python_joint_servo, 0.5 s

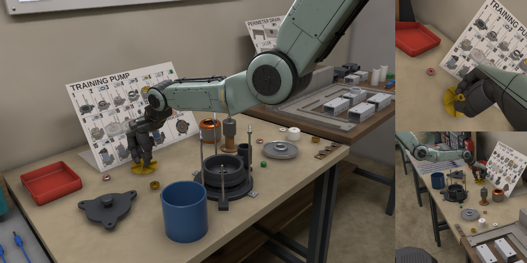R joints -16 24 56 -7 -44 12, 708 185 36, 0 1 -100, 99 14 0, 16, tips 19 38 148, 30 71 150, 8 75 149, -14 48 78. Torso joints 820. Base. Camera -148 509 516, 78 -48 -40, -55 -83 -6
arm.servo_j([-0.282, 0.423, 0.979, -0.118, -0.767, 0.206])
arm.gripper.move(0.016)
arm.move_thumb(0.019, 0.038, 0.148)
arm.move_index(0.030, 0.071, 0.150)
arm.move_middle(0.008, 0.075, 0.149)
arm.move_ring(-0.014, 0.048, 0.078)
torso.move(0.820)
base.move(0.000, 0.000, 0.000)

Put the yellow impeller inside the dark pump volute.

arm.servo_j([-0.283, 0.410, 1.047, -0.113, -0.821, 0.197])
arm.gripper.move(0.000)
arm.move_thumb(0.020, 0.049, 0.146)
arm.move_index(0.030, 0.064, 0.148)
arm.move_middle(0.008, 0.069, 0.148)
arm.move_ring(-0.014, 0.050, 0.072)
